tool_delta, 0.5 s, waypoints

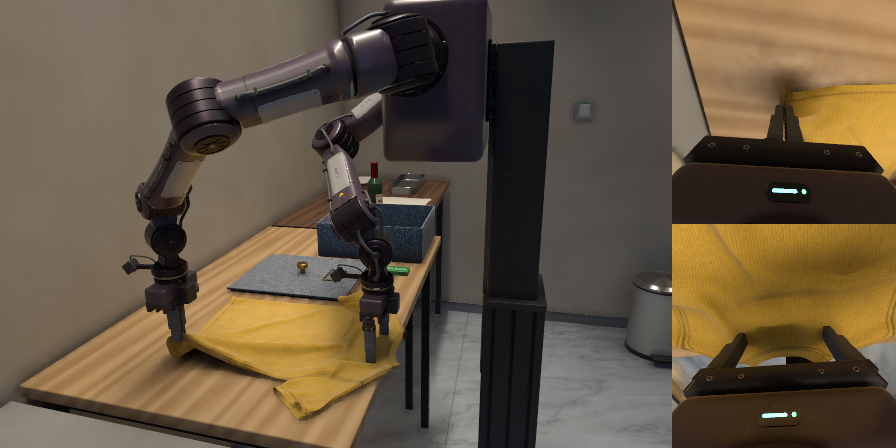R 67 538 967, 0 100 0, 31 0 95, 110. L -342 487 939, 0 100 0, 31 0 95, 3. Base. Camera 1333, -1 27 96, 100 4 0

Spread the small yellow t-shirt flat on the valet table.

R500501501500500500500 L501471514500500500498 B500500500
